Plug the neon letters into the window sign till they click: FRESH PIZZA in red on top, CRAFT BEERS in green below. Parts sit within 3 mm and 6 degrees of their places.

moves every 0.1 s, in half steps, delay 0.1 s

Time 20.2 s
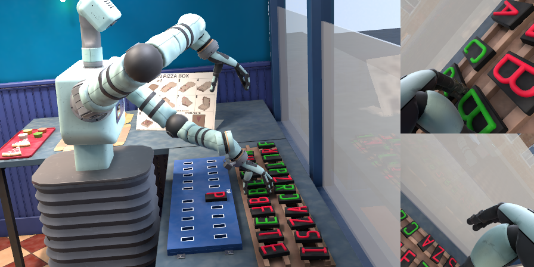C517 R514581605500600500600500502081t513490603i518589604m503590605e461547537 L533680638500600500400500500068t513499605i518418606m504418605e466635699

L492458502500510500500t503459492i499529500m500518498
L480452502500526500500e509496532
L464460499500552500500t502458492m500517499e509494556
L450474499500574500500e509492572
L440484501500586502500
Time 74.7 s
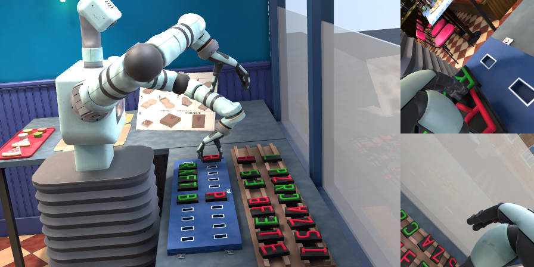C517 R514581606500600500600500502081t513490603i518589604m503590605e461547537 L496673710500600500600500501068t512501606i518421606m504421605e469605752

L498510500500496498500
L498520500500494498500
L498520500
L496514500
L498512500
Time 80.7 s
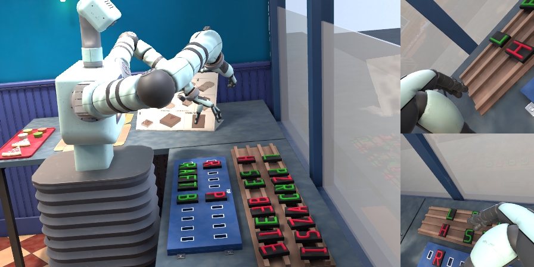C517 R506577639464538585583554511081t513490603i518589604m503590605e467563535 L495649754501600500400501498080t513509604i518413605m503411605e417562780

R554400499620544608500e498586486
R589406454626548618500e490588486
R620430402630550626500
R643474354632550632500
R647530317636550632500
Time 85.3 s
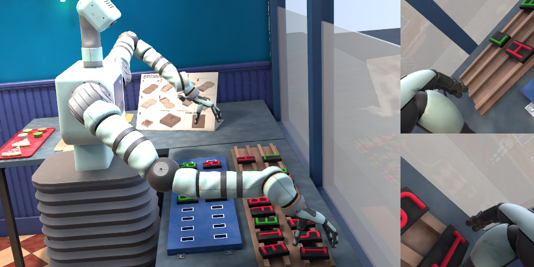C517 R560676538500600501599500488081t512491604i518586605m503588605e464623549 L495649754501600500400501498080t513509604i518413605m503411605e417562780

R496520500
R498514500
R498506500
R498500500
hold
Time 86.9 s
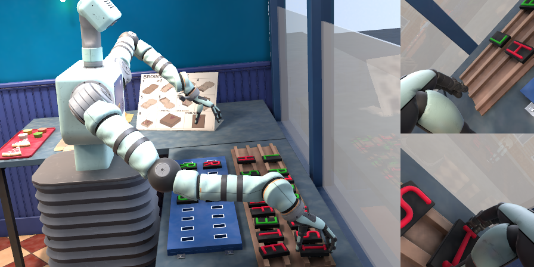C517 R560678538500600501599500488068t512499606i517580606m503580605e464624550 L495649754501600500400501498080t513509604i518413605m503411605e417562780

R453458559500498500500
R432472587500494500500
R422486599500494500500
R418494603502494502500
R418498607502494502500
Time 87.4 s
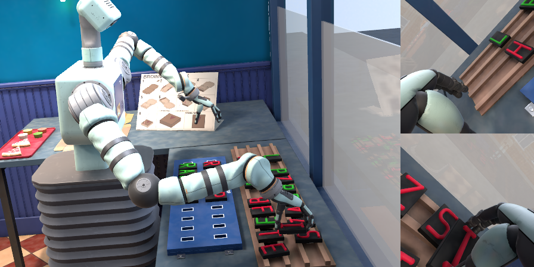C517 R546670556501600499600499491068t512499606i518579606m503580605e450633545 L495649754501600500400501498080t513509604i518413605m503411605e417562780

R420500607
R420500605500494502500
R420498605
R418498605502494500500
R418500605502494500500
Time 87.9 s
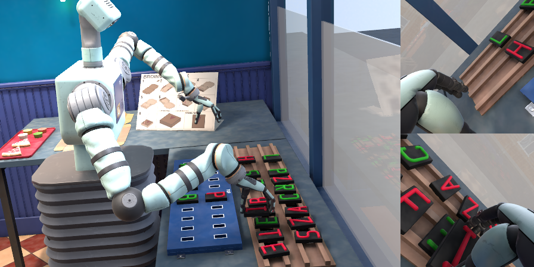C517 R524670584500600499600500495068t512499606i518579606m503579605e438644551 L495649754501600500400501498080t513509604i518413605m503411605e417562780

R420502605500494502500
R422504603500494502500
R428508593
R441512577502496500500
R459512549
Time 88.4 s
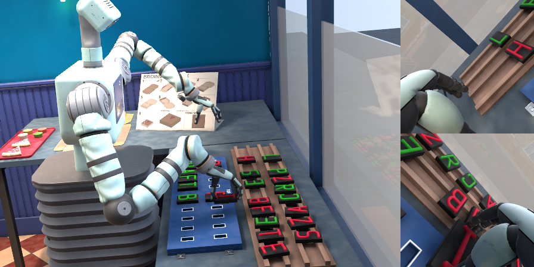C517 R503671612500600499600500500068t512499606i518579606m503580605e428653565 L495649755501600500400501498080t513509604i518413605m503411605e417563780

R480508524
R492504508
hold
hold
hold
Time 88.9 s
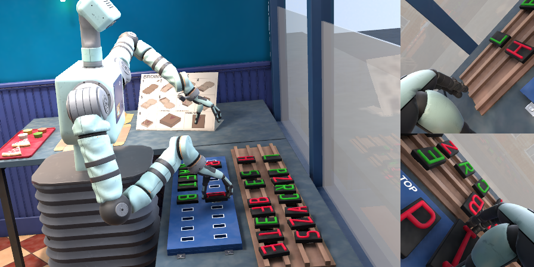C517 R498673620500600500600500501068t512499606i518579606m503579605e425655569 L495649754501600500400501498080t513509604i518413605m503411605e417563780

hold
R498498498
hold
R498498496
hold
R498498498t504541496i498472498
hold
R498500498 L498496498
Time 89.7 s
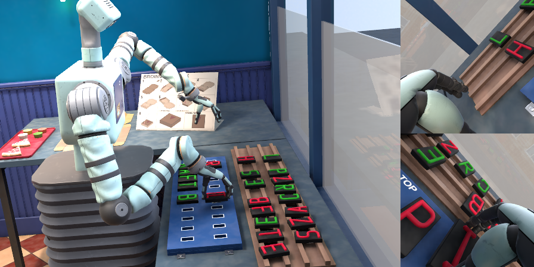C517 R498673619500600500600500501068t512499606i518579606m503579605e425655569 L495649754501600500400501498080t513509604i518413605m503411605e417563780

R498510498
R500518498
R500518498500500500500t500541496m501486499
R498516498
R498514498
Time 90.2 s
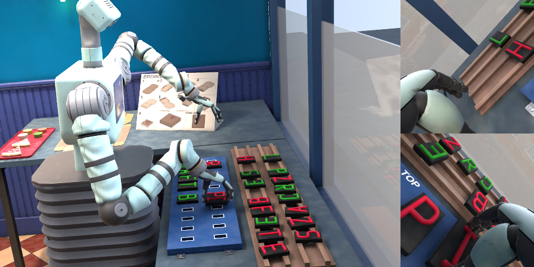C517 R498677619500600500600500501068t514499606i516579606m503579605e425655568 L495649754501600500400501498080t513509604i518413605m503411605e417563780

R498510498
R498510498
R498510498t499541497
R498512498e504498492
R498516498
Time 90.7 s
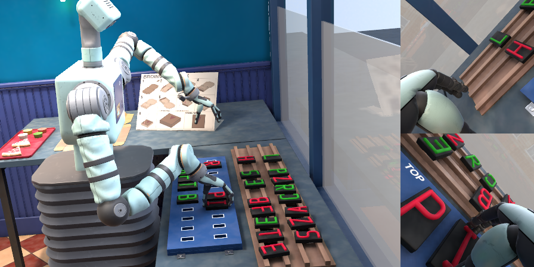C517 R498680619500600500600500501068t513498606i516579606m503579605e424655567 L495649755501600500400501498080t513509604i518413605m503411605e417563780

R498516498
R498518498t502544496i501474499
hold
hold
R498508498t502533499i500480500m501489499
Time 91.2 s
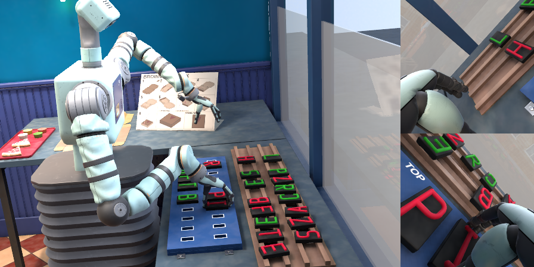C517 R498681620501600500600499501068t512498605i517579606m503579605e425655566 L495649754501600500400501498080t513509604i518413605m503411605e417563780

R498500498t500511501i500493501m500496500
R498498500t500499500i499500500m499500500
R498494500t499498500i500501500m500501500
R498484498t500499500i500501500m500502500
R500474498t500499499i500502500m500502500
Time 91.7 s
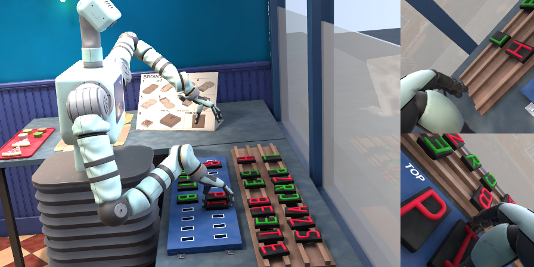C517 R498681620500600500600500501073t512496605i516581606m502581605e424655567 L495649754501600500400501498080t513509604i518413605m503411605e417563780

R510462494t500498499i500503500m500503500
R530458489500502500500t500497499i500504499m500506500
R562468477500504500500t500497499i501503499e552488505
R591478468500506500500t500497499i501503499m501504500e570478495
R605488462500508500500e576472493
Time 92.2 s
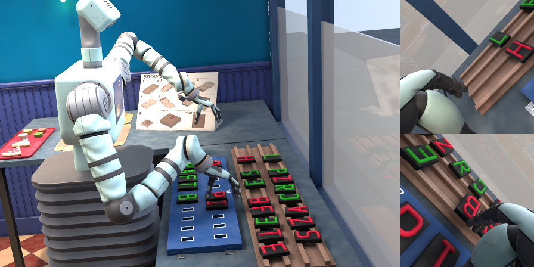C517 R505673617500600500600500500080t512493604i517585605m503587605e431654569 L495649755501600500400501498080t513509604i518413605m503411605e417563780

R607496462500508498500e576468493
R607496462500506498500i500501500
R607496462500506498500
R607498460500506498500
R605502462500506498500
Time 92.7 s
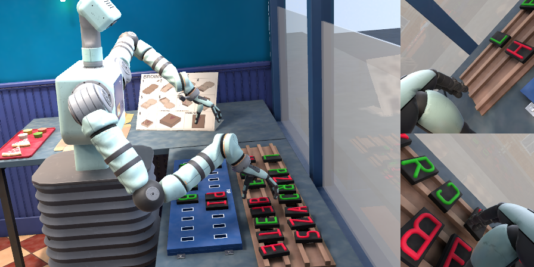C517 R535671608499600500600501493081t512491603i518588605m504588605e452645568 L495649754501600500400501498080t513509604i518413605m503411605e417562780

R595506466500506498500
R579508469500506498500
R550506479
R526506488
hold
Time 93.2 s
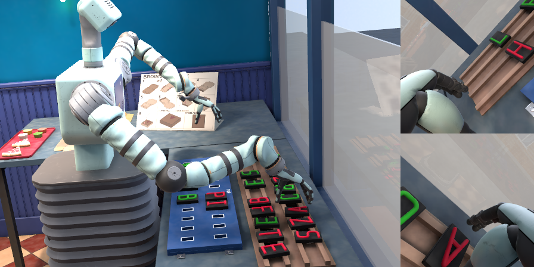C517 R557673600499600500599501489081t512491603i518588605m504588605e467634572 L495649754501600500400501498080t513509604i518413605m503411605e417562780

R500498496
hold
R498498498
R498498498500502500500
hold
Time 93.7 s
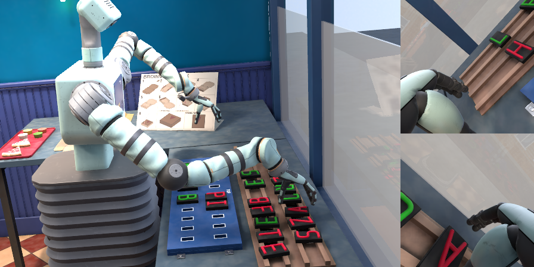C517 R560674599500600500599500489081t512491603i518588605m504588605e468633572 L495649754501600500400501498080t513509604i518413605m503411605e417562780

R498504498
R498514498
R498520498
R498520498
R498518498
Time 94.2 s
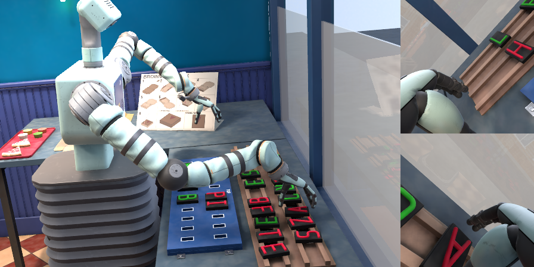C517 R560677599499600500599501488081t512491603i518588605m504588605e468633573 L495649754501600500400501498080t513509604i518413605m503411605e417562780

R498510498
R498504498
hold
hold
R498496500
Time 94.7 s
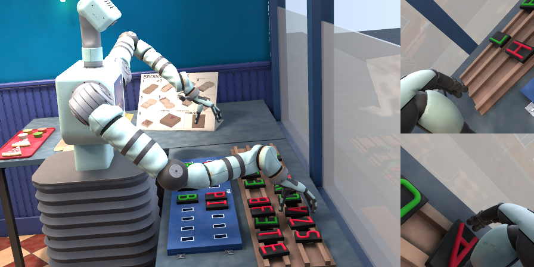C517 R560680599499600500599501488081t512491603i518588605m504588605e468634573 L495649754501600500400501498080t513509604i518413605m503411605e417562780

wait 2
R498498498t501507501i500497501m500497500
R496500498t501509501i500492501m500492500
R496500498t500508501i500488501m500488500
R498498498t500507501i500490500m500488500
Rt500510501i500499501m500501500
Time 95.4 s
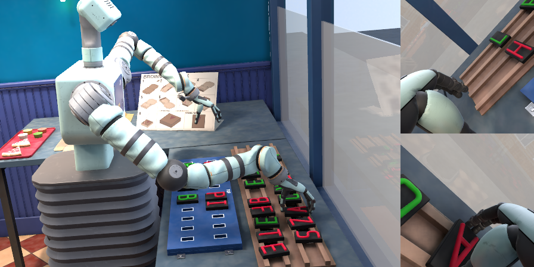C517 R559681599500600500599500488070t513497604i518580606m504580605e468634573 L495649754501600500400501498080t513509604i518413605m503411605e417562780

R498494498t501529499i500490502m500497500
R498482498t502544494i499478501m500491500
R496470498t503544492i499471500m500484499
R492458496500490498500t503543491i499469499m500483499
R482452490500476498500e493494462
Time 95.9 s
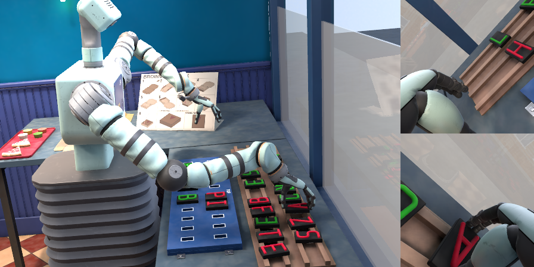C517 R559677599500600500599500489068t512502605i517582606m503582605e468634573 L495649754501600500400501498080t513509604i518413605m503411605e417562780

R466460483500452500500t503543491m500483499
R452476477500430502500
R444488473500418502500
R442494473502414500500
R444498473502414500500
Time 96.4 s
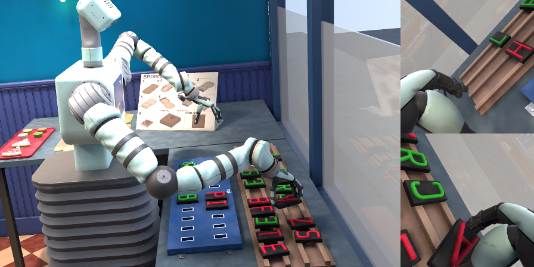C517 R548670594500600499590500544067t512501605i517581606m503582605e462632557 L495649754501600500400501498080t513509604i518413605m503411605e417562780

R444498473500414502500
R442498473500414502500
R442498473502414502500e502488488
R444498473502414502500
R442498475500414502500
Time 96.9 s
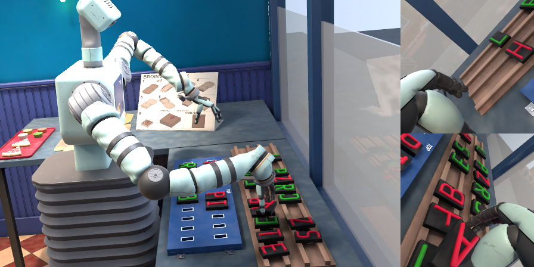C517 R533670587501600499530500595067t512501605i517581606m503582605e458627547 L495649754501600500400501498080t513509604i518413605m503411605e417562780

R442498475500414502500
R444498475500414502500
R442498475500414502500
R442498473500414502500
R442498473500414502500
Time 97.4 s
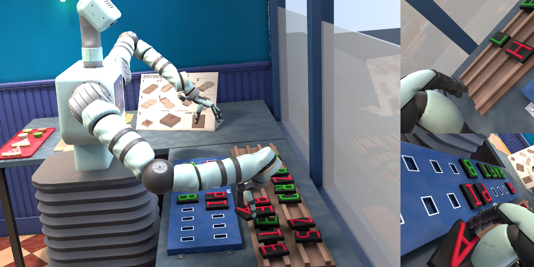C517 R518670581501600500451501587067t512501605i517581606m503582605e462623545 L495649754501600500400501498080t513509604i518413605m503411605e417562780

R442498473500414502500
R444500475498414502500
R444504475498416502500e504470480
R450508477500424502500e504464478
R456512479500436502500e504468482
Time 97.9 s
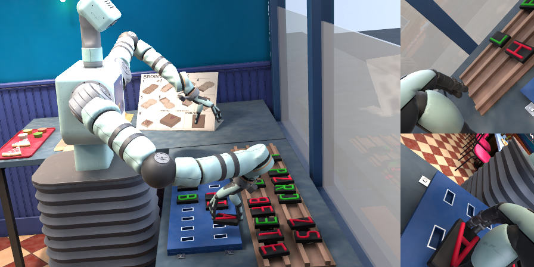C517 R504671574501600500404501526067t512501605i517581606m503582605e462617541 L495649754501600500400501498080t513509604i518413605m503411605e417562780

R470512485500460502500e502480490
R484510492500480500500e502492496
R492504498500492500500
hold
hold
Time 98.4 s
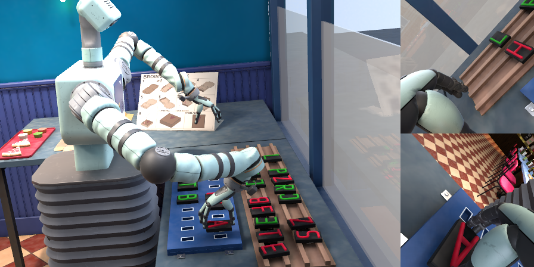C517 R498674572501600500400501499067t512501605i517581606m503582605e462612538 L495649754501600500400501498080t513509604i518413605m503411605e417562780

hold
R504502496500498500500
R508508494500496502500
R508508494
R504504496
R500506498
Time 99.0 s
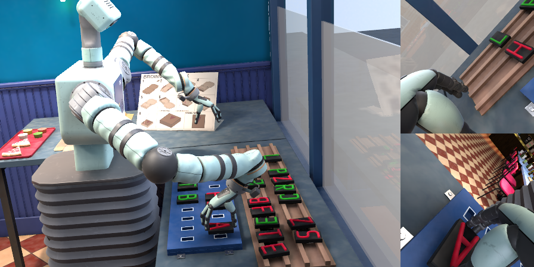C517 R500675571499600500400499498067t512501605i517581606m503582605e464613540 L495649754501600500400501498080t513509604i518413605m503411605e417562780

R498510500
R498512500498500498500
R498512498
R498512498
R498516498
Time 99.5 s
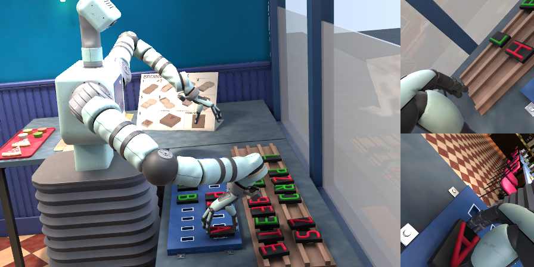C517 R500678571500600499400500498067t512501605i517581606m503582605e463615541 L495649754501600500400501498080t513509604i518413605m503411605e417562780

R498520498
R500524498t503544490i500471499m500484499
R500520496
R498514496
R496508498t503539491
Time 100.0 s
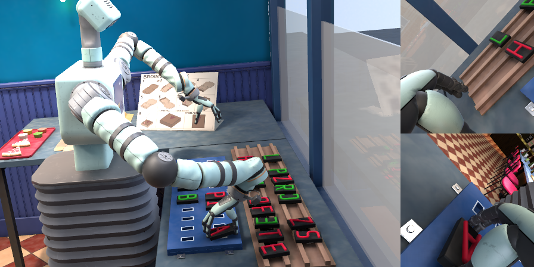C517 R500681571500600499400500498064t512505604i518582606m503581605e463617542 L495649754501600500400501498080t513509604i518413605m503411605e417563780

Rt502528496i499475501m500487500
Rt502521498i499479501m500489500
Rt501518499i500482501m500491500
Rt500515500i500484502m500492500
R498512498t500514500i500485502
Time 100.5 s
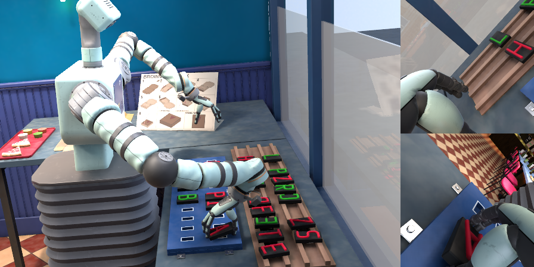C517 R500681571499600499400499498063t513507604i518583605m503582605e463617542 L495649755501600500400501498080t513509604i518413605m503411605e417563780

R498516498t500516500i499483502m500491500
R498518496t501523499i499482502
R498520496t502527497i499479501m500489501
Rt502532496i500476501m500488501
Rt502533495i500475501m500487501
hold
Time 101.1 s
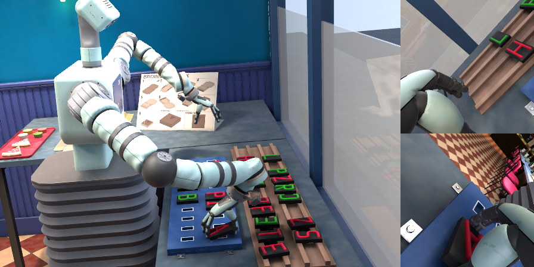C517 R500681571500600499400500498064t513506604i518582605m504582604e463618543 L495649755501600500400501498080t513509604i518413605m503411605e417563780

Rt502533494
hold
R498524496t502532495i499476501
R498526496t502530496m500487501
Rt502528496i499478501m500488500
R498528496t501526497i499479501
Rt501524498i499481502m500490501
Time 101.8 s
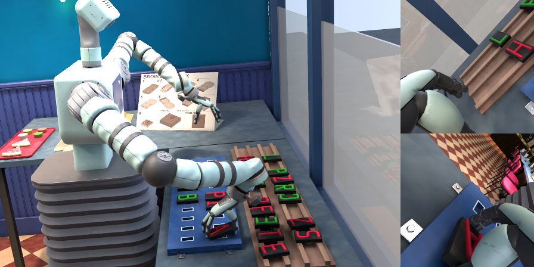C517 R500682571500600499400500498064t513506604i518583605m504582604e463618543 L494649755501600500400501498080t513509604i518413605m503411605e417563780

Rt501523498
R498524496t501517499i500486501m500493501
R498512498t500506500i500495501m500497500
R498498498t500499500i500501500m500501500
R498492498t500499500m500502500
R498490500t500498500i500501500m500502500
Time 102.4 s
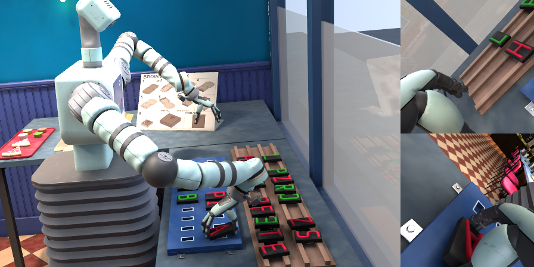C517 R500681571500600499400500498066t513506604i518585605m504583604e463617542 L495649754501600500400501498080t513509604i518413605m503411605e417563780

R494486502t500498500i500501500m500502500
R492482502t500493500i500504499m500505500
R490476502t500484499m500505501
R490472502t500487499
R492478500t500493499m500501501
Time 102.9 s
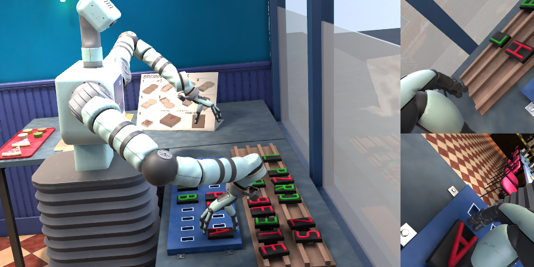C517 R499678571500600499400500498080t513497604i518589604m504589604e463615540 L495649754501600500400501498080t513509604i518413605m503411605e417562780

R496488500
R498494500t500501500m500498500
Ri500499501
Ri500498501
hold
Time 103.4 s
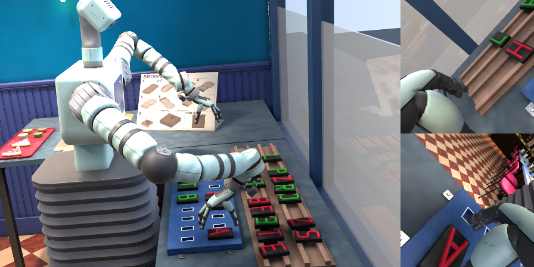C517 R498675572500600499400500498081t513491603i518590604m504589605e463612539 L495649754501600500400501498080t513509604i518413605m503411605e417562780

hold
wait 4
Rt504503502i500502499
Rt526519502i501510495m500506499
Rt546543492i503523487m500521495
R498498500t545565475i504529480m500529490
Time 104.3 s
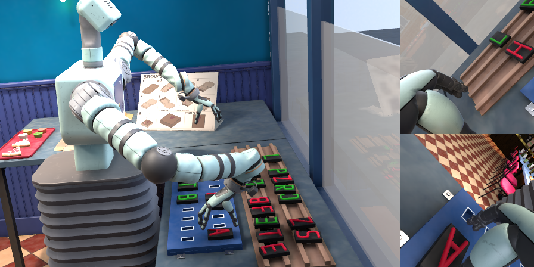C517 R498675572500600499400500498081t520495605i518589604m504590605e463612539 L495649754501600500400501498080t513509604i518413605m503411605e417562780

Rt517574461i504524481m500527487
Rt489558466i502513488m500517489
Ri501506493m500511491
Rt488511494i499500500m500505495
Rt496497503i494481515m500485510
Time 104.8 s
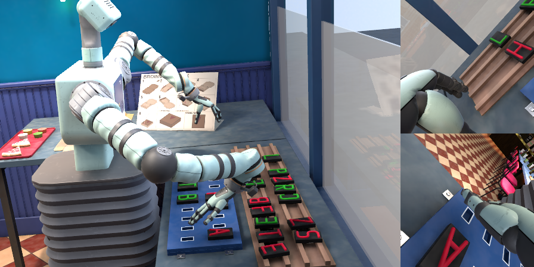C517 R498675572500600499400500498027t553582566i522618584m504625590e463613539 L495649754501600500400501498080t513509604i518413605m503411605e417562780

Rt495484509i492455523m499443516
Rt487472510i494434517m501417490
Rt477464502i498442505m502432465
Rt475467494m503466463
Rt483479494
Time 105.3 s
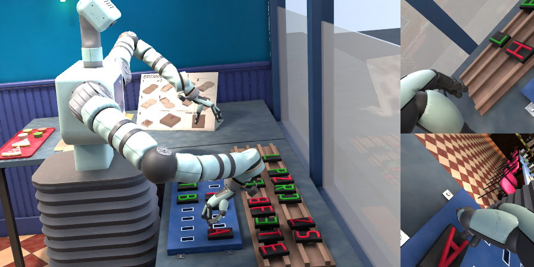C517 R498675572500600499400500498000t536560574i514555608m504545585e463613539 L495649754501600500400501498080t513509604i518413605m503411605e417562780

Rm500498494
Rt497497499m500500495
R498500500502502500500t499498499
R496506500t499499499
R496508498t498499499
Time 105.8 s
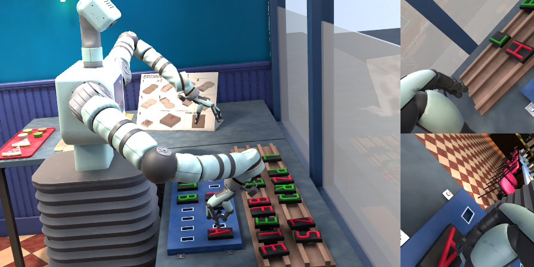C517 R498675572500600500400500498000t520538568i514541605m505537563e463613539 L495649754501600500400501498080t513509604i518413605m503411605e417562780

R498508498
R498510500
R498510500
R498514500
R500518500
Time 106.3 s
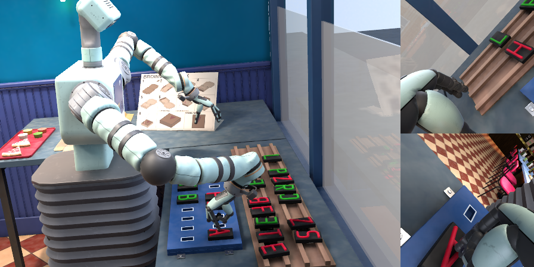C517 R498677572500600500400500499000t518537567i515540604m505537563e463614539 L495649754501600500400501498080t513509604i518413605m503411605e417562780

R500522498
R500526498
R502530498i499503501
R504502496i499503501
hold
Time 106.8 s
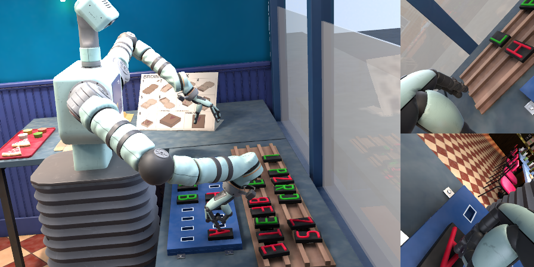C517 R497677572500600499400500499000t518537567i515537603m505537563e462615540 L494649755501600500400501498080t513509604i518413605m503411605e417563780

Ri499504501
hold
hold
R498504500
Ri500501500
